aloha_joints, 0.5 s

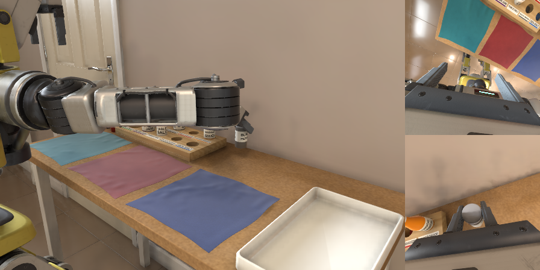R joints 104 74 -110 112 -137 60 73, 538 -402 111, 72 -26 -64, -33 -94 0, 37. L joints 132 31 -72 102 139 -115 89, 260 102 375, 0 0 -100, 0 -100 0, 110. Torso joints 332. Base. Camera -367 -769 426, 82 47 -33, 50 -87 0
[2.306, 0.534, -1.254, 1.780, 2.421, -2.006, 1.558, 1.00, 1.813, 1.299, -1.920, 1.956, -2.389, 1.041, 1.274, 0.33, 0.332, 0.000, 0.000, 0.000]

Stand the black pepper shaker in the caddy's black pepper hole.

[2.306, 0.534, -1.254, 1.781, 2.420, -2.005, 1.558, 1.00, 1.858, 1.182, -1.921, 2.155, -2.393, 1.152, 1.381, 0.24, 0.332, 0.000, 0.000, 0.000]
